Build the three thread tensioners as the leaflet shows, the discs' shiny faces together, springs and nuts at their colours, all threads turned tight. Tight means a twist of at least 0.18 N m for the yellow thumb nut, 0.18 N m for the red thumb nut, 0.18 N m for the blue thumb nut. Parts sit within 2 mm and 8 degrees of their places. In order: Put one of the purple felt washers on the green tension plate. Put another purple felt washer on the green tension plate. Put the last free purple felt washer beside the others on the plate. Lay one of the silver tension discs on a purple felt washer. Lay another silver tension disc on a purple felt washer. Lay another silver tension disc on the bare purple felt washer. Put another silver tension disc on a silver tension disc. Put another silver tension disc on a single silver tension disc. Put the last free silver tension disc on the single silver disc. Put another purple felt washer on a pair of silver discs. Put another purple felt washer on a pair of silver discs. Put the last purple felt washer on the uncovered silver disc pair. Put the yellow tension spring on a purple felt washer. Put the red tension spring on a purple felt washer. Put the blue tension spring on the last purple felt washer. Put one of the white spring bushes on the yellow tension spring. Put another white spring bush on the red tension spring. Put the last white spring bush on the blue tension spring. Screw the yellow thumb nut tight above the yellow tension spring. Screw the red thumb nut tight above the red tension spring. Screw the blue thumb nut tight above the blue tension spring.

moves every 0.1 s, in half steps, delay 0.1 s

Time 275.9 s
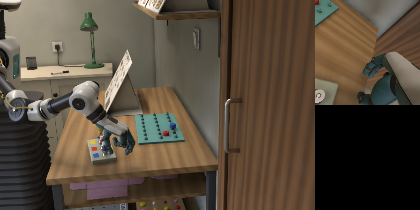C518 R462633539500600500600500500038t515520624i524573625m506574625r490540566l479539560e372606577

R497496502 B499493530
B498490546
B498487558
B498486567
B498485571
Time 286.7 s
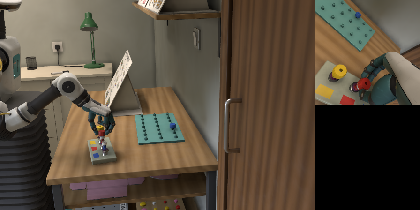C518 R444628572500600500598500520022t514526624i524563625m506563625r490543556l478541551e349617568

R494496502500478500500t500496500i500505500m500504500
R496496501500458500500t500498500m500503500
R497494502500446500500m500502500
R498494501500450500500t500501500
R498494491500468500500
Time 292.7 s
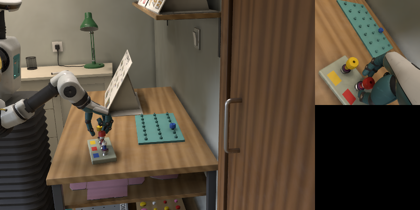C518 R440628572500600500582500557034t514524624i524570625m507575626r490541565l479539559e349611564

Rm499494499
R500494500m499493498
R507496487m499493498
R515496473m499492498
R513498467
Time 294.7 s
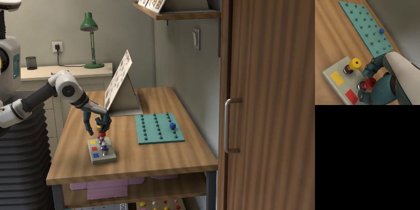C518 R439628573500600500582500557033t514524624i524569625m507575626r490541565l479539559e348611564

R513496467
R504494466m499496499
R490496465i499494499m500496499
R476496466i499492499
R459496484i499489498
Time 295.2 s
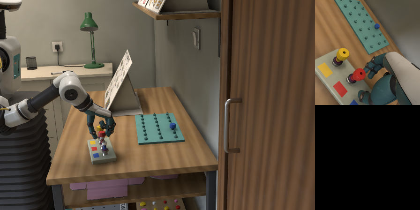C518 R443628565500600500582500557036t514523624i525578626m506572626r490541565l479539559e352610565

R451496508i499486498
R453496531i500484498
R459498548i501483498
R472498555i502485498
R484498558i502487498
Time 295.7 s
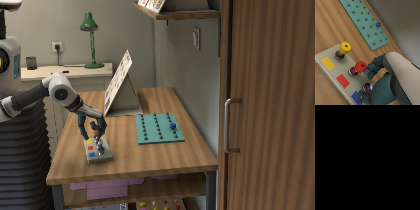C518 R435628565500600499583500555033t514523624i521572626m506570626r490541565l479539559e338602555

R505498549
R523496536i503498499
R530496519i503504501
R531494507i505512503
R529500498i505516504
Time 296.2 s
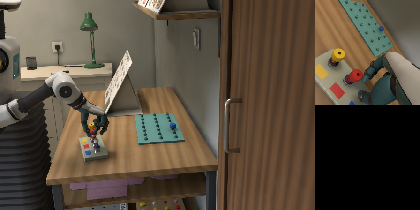C518 R437628572500600500583500556023t514524624i522553621m506570626r490541565l479539559e345610562

R526500495500498500500i501509502
R515500496500494500500i499506501r500500501l500500501
R504496499499490498500
R497494502499492498500i499501500
R498494504
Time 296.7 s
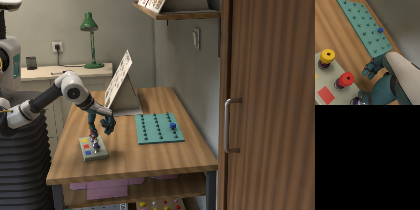C518 R443629571500600500580500560031t514524624i525570625m506570626r490541565l479539559e354613568

hold
hold
R498486501t501498500i500502500m500502500
R497474502
R494464505
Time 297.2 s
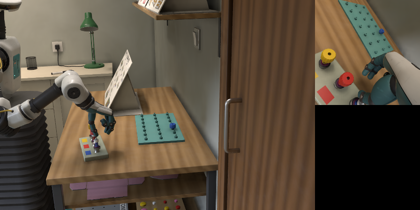C518 R443628572500600500579500561032t515523624i524570625m506570626r490541566l479539560e354612568

R487462510t500499500
R474470518500492500500
R463482527500486500500
R461494528500482500500
R467504526501484502500
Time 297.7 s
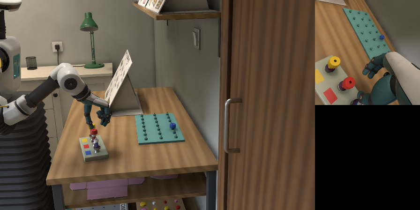C518 R438621575500600499576500565035t515521624i524572625m506572626r490541566l479539560e351609564

R480518516501490502500
R492528506
R498528501
R500524503
R498514504
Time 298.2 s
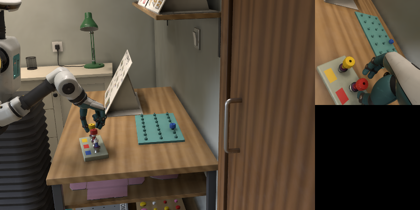C518 R434627578500600500571500571036t515521624i524572625m506572626r490541566l479539560e346609561

R497504502
hold
hold
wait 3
R501494502
hold
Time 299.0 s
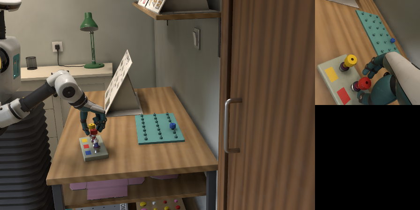C518 R434629578500600500571500571036t515521624i524572625m506572626r490541566l479539560e345610562

R498496501
hold
hold
Rt500505500i500495500m500494500
hold
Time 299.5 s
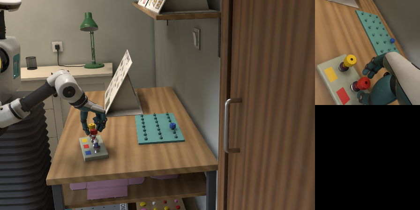C518 R434629578500600500571500571036t515521624i524572625m506572626r490541566l479539560e345610562

Ri500495500m500494500
Rt500504500i500495500m500494499
Rt500503500i500495500m500494499
Rt500503500i500495500m500499500
Ri499498499m500498499
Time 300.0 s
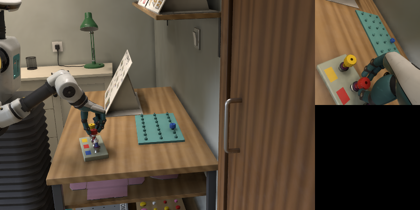C518 R434629578500600500571500571023t515527624i524564626m507565626r490541566l479539560e345610562

Rt501511497i499496498m499495497r500500498l500500498
Rt501514496i498494498m499492497r500500497
Rl501500497
R498496501500518500500i499493499r500500497
R498496501500550500500i499492498r500500497l501501498
R497496502499572498500i499493498l500500498
R497496502499580498500t502514496m500492497r500500497l500500498
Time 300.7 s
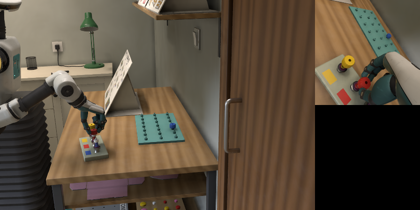C518 R434629578499600500581501558020t514529624i524564626m506564625r490541562l479540556e342609560

R500496503500582500500t505515496i498492498m500491497l500500498
R500496503500584500500t507517495i498491497m500489496r500501497l500501498
R500496500500582500500t508518494l500501498
R500496500497582500500l500501498
R498496501498564501500t510519494r499501498
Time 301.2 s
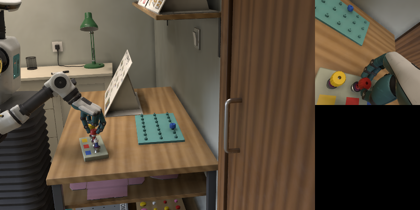C518 R434629578500600501599500488019t510529624i524562625m507564626r490541558l479540553e342622569

R497496502498534501500
Rt513519495i498493498m499488495l500501499
hold
Rt514519495r500501499
R497494500t507509498i499496499m499494498r500501500
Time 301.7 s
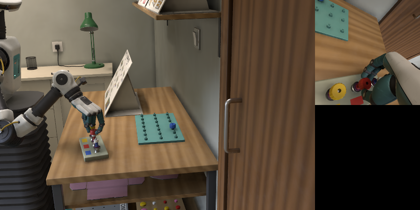C518 R434629579500600500592500461019t509529623i524562625m507565626r490542556l478542551e349631583

Rt499500500i500499500m500499500r500500501l500499500
R497494500t499498500i500502500m500502500r500499500
Rt500496500i500504500m500504500
R497496500500482500500t503494500i500507499m500506499r500499502l501500501
R498496501500448500500t505495500i499507499r500500504l501499503
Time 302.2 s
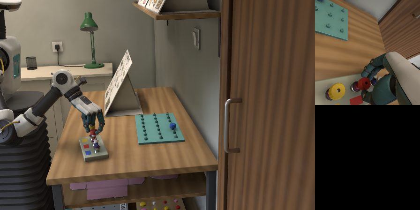C518 R434628578500600500592500461025t508526624i525565625m506568626r490542556l478541551e350631583

R498496501500420500500t505497501i499505500m500502500r500499504
R497496502500408500500r500499506l501498506
R498498504502402499500t502500501m500499500
R501496504503402500500r500500504l500500503
R502494503502402499500r500500502l500500502
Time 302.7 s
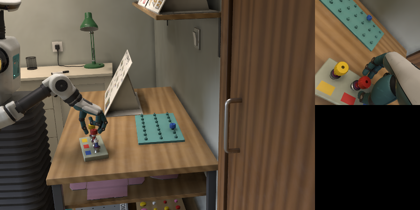C518 R434629578499600499594501534034t514522625i524571625m507571626r490540564l479539558e339612561

R501494504503424498500r500500502
R500496503503462498500
R497496502l500500501
hold
hold
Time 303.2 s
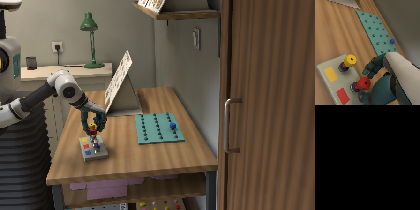C518 R434629578500600500570500571034t514522625i524571625m507571625r490540566l478539559e345610562

hold
Rt501507500i500496500m500495500
hold
Ri500496500m500495500
Rt500501500i500496501m500495500
Ri500496500m500495500
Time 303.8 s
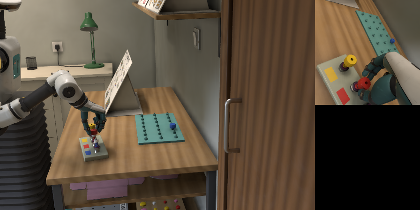C518 R434629578500600500570500571025t515527625i524567625m507566625r490540566l478539560e345610562

Ri500495500m500499500
Ri500493499
Rt501507498i500498499m500497498
Rt501515496i499495498m499493497r500500498l501501498
Rt502518495i498494498m499491497r500500497
R498496501500506500500l501501497
R498496501500534500500t502515496i499493498r500500497
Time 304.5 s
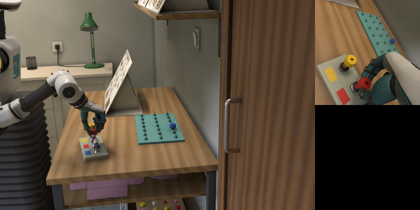C518 R434629578500600500570500571021t515528624i524564625m506564625r490540564l479540558e345610562

R498496501498564501500t502517495i499492497m500491496r500500497l500500498
R497496502498580501500t503519494i499491497m500490496l500500498
R498496501499582498500r500500497l500500498
R498496501499582498500t508520494m499488495l500501498
R498494501500584500500i498492498m499487495r500501497l500501498
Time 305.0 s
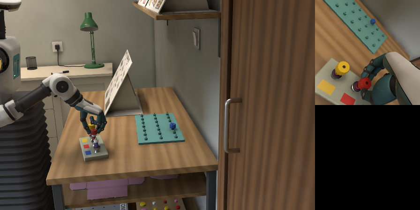C518 R434629578500600500597500526019t509529624i525562625m507564626r490540560l479540555e338612560

R500494500500584500500t513519495l500501498
R499494498497580500500t515519495r500501498l500501498
R497494500498550501500t517520495r500501498l500501498
R497494502498520501500
Rt518519494i497491496r499501499
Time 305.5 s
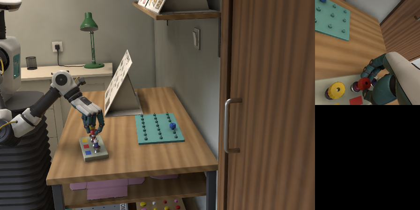C518 R434629578500600501592500461017t506531623i525562625m506563625r490541557l478542552e348630581

hold
Rt512515496i497492497m500491496r500501500
Rt505505500i499497500m500497499
R498492504t500499500i500501500m500501500r501500500
Rt500497500i501503500m500503500
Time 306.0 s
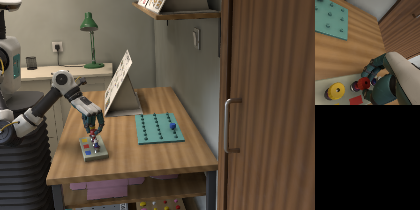C518 R434629578500600500592500460018t506530624i525563625m507564626r490542556l478542551e349631583

R498490504t501495500i500505500m500504500r500499500
R500478503t506489500i500510500m500510499r500498503l500498504
R502466499t507491501i499508500r499498506l500499503
R511462481500492500500t507495501i499505500m500505500l501498506
R526470462500484500500i499501500l500500503
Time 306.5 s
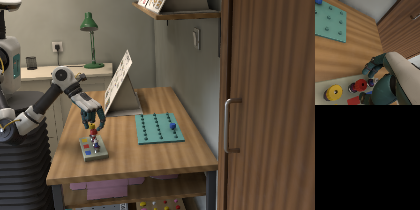C518 R435624578500600500592500461039t512520624i525573625m507574625r490540560l478541554e352630583

R540486441500480500500m500499500r500500502l500500503
R549500429500480500500m500499500r500500502l500500502
R550510425500482500500t501500500
R552516427500484497500r500500502
R552522427500484497500r500500502l501500501
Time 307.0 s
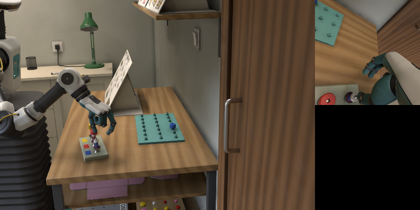C518 R447624561499600500597501477038t514520625i524573625m507574625r490540564l478540558e356619574

R550524428499484498500
R550528428499484498500l500499501
R549528429498484497500l500499501
R538524445498486497500
R526516465499490498500
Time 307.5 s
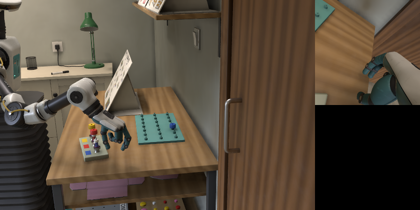C518 R460631541499600501600501491038t515520625i524573625m507574625r490540566l478539560e368610576

R512508483497494500500
hold
R497496502
hold
hold
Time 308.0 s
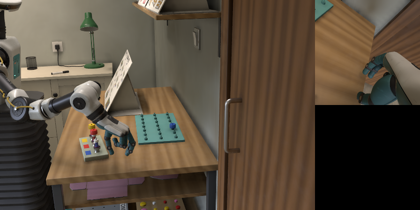C518 R463633537500600500600500495038t515520625i524573625m507574625r490540566l478539560e373605578

hold
B500499503
B499497513
B499494527
B499490541
B498487553
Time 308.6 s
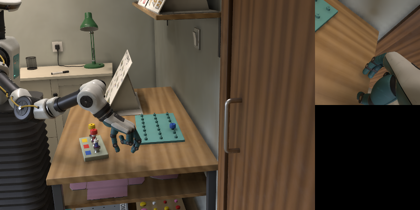C518 R469633544500600500600500500038t515520625i524573625m507574625r490540566l478539560e376605579

B498485563
B498484570
B498483575
B497483575
B498483573
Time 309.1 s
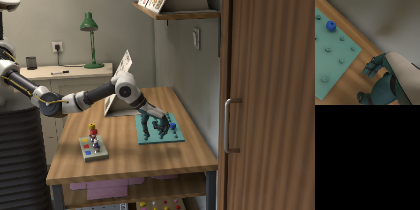C518 R496633580500600500597500525038t515520625i524573625m507574625r490540566l478539560e396605590

B498485567
B498487559
B498489547
B499491535
B499495520
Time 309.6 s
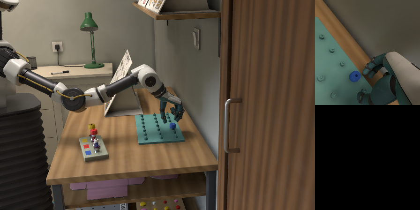C518 R511633615500600500589500545038t515520625i524573625m507574625r490540566l478539560e413605605

hold
hold
hold
hold
hold
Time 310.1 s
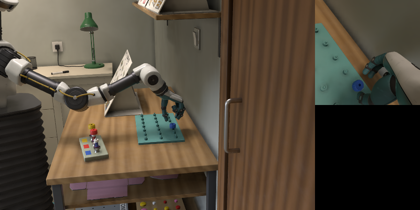C518 R512633619500600500588500547038t515520625i524573625m507574625r490540566l478539560e415605608

hold
hold
hold
R496500500
R498504502
R498504502
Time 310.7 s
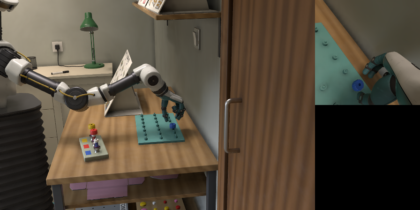C518 R512634619500600500588500547038t515520625i524573625m507574625r490540566l478539560e415606607

hold
hold
hold
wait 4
R494512501
R494528501
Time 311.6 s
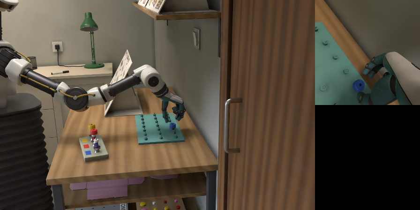C518 R513635619500600500588500547038t515520625i524573625m507574625r490540566l478539560e415606608

R496530500
R498520500
R496508500
hold
R496496500
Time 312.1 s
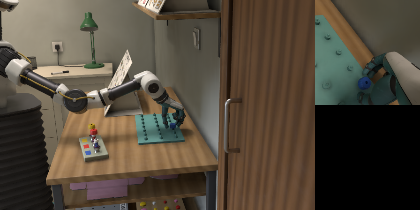C518 R512641619500600500588500547038t515520625i524573625m507574625r490540566l478539560e414608608

hold
Rt500506500i500495500m500495500
hold
Ri500495500m500495500
Rt500505500i500495500m500495500
Rt500505500i500495500m500495500
Rt500505500i500495500m500494500
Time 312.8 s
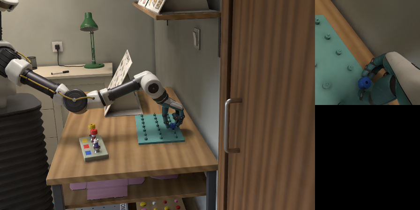C518 R512641619500600500588500547026t515526625i524568625m507568626r490540566l478539560e414608608

Rt500500499i500495500m500499500
Rt500505499i499498500m500498499
Rt501509498i499497499m500496498r500501498l500500498
Rt501514496i499496498m499494497r500500497l501500497
R496494500t501513497
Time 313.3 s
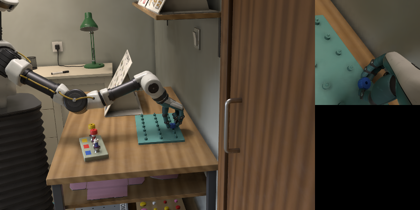C518 R513641619500600500588500547022t515528625i524564626m507565626r490540565l478539559e414608608

R496488500t501513497i499494498m500493498r500500497l501501497
R496478502i499493498m500493498r500500497
R493468505500494500500t501512497l501501498
R487462512500486500500r500500497l500500498
R475456527500476500500
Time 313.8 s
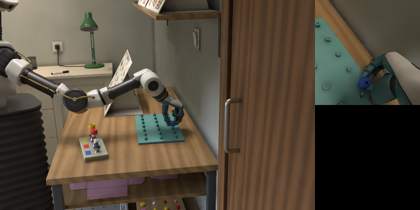C518 R512638620500600500587500548021t515529625i524564625m506565626r490540561l479540555e414607607

R463450541500468500500r500501497l500500498
R450450555502466500500
R443454563502464500500
R438462570500464500500r500501499l500501498
R438468572500464502500
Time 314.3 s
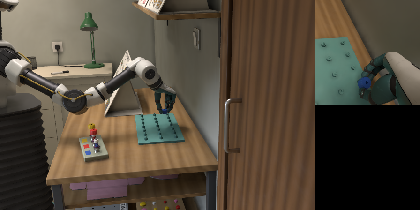C518 R503627631500600500571500570020t515529624i524564625m506565626r490541558l479540553e413608606

R440480570500464502500
R447490561500464502500r499501499l500501499
R461500545502472502500
R475502529502480502500
R486502514
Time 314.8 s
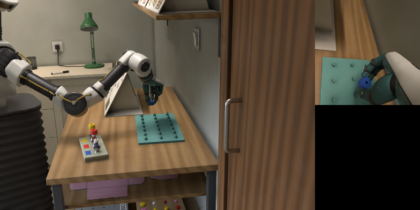C518 R489623647500600500547500588020t515529624i524564625m506565626r490542556l478542551e412612609

R493498505
R496496500500500500500
hold
hold
B498501493
B495503480
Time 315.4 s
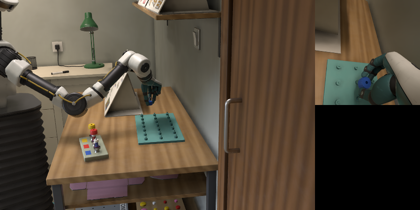C518 R488624648500600500543500590020t515529624i524564625m506565626r490542556l478542551e412612610

B492505465
B489508452
B487509441
B485511432
B484511428
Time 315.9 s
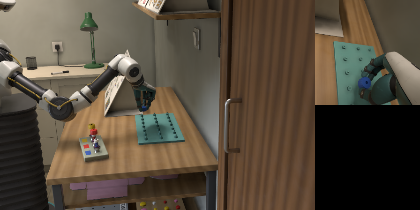C518 R479624624500600500555500583020t515529624i524564625m506565626r490542556l478542551e398612596

B483512426
B483512425
B484511430
B486510438
B488508447
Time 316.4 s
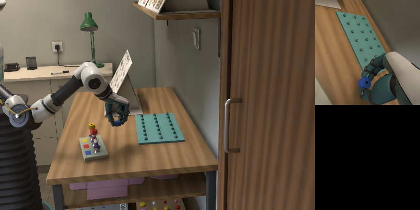C518 R454624581500600500575500566020t515529624i524564625m506565626r490542556l478542551e369612576

B491506459
B494504473
hold
hold
hold
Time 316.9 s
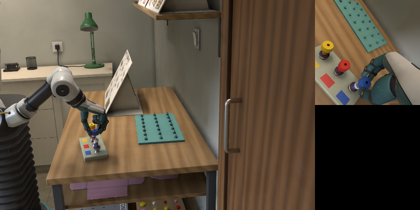C518 R438624563500600500583500555020t515529624i524564625m506565626r490542556l478542551e353612569

hold
hold
hold
hold
hold
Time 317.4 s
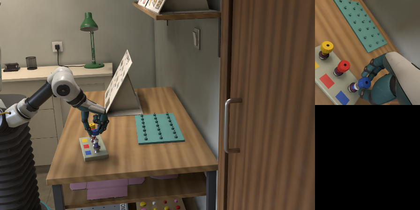C518 R438624563500600500583500556020t515529624i524564625m506565626r490542556l478542551e353612569

hold
R498500501
R500504503
R500504503
hold
hold
